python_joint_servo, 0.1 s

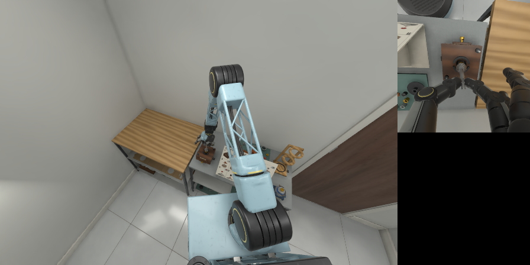R joints -7 57 -1 107 15 11 -70, 693 70 207, 9 4 -100, 47 88 7, 3, tips 0 -16 175, 30 95 176, 0 10 177, -30 97 176. Torso joints 860. Base. Camera 17 197 1187, 64 -5 -77, -8 -100 0
arm.servo_j([-0.119, 0.998, -0.026, 1.865, 0.259, 0.193, -1.221])
arm.gripper.move(0.003)
arm.move_thumb(0.000, -0.016, 0.175)
arm.move_index(0.030, 0.095, 0.176)
arm.move_middle(0.000, 0.010, 0.177)
arm.move_ring(-0.030, 0.097, 0.176)
torso.move(0.860)
base.move(0.000, 0.000, 0.000)

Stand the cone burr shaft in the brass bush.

arm.servo_j([-0.119, 0.998, -0.025, 1.868, 0.259, 0.186, -1.222])
arm.gripper.move(0.000)
arm.move_thumb(0.000, -0.004, 0.170)
arm.move_middle(0.000, -0.008, 0.169)
arm.move_ring(-0.030, 0.096, 0.176)
